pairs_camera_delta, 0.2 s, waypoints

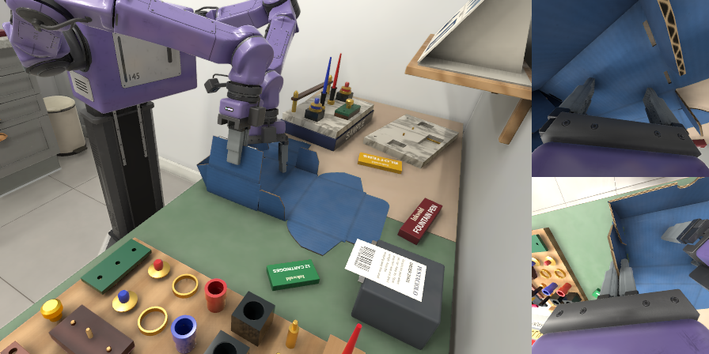R -63 -43 680, -15 91 39, 43 -29 85, 6. L -3 -21 823, 1 94 33, 95 -11 29, 87. Base. Camera 466, 8 -82 -57

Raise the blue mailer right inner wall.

R: position x=+4 y=-2 z=-1 rotation rx=+0.4 ry=+0.6 rz=-0.3 grip=-6 | L: position x=+1 y=+12 z=+7 rotation rx=+0.3 ry=-0.1 rz=-0.1 grip=+1 | base forward=+0 left=+0 turn_left=+0.0
